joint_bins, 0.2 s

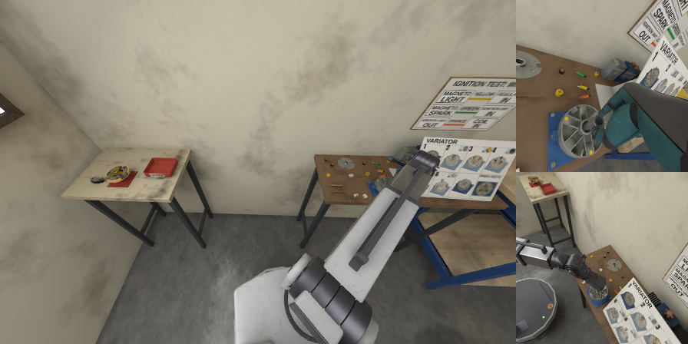R joints 56 93 119 3 -56 -5, 458 -577 111, -1 0 -100, 61 -79 -1, 3, tips 15 30 122, 16 64 122, 7 33 73, -8 29 66, -17 31 58. Torso joints 643. Base. Camera 30 158 760, 65 -9 -75, -14 -99 0

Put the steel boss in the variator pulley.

128 127 130 127 128 128 0 128 128 128 128 128 128 128 128 128 128 128 128 128 128 128 128 128 128 128
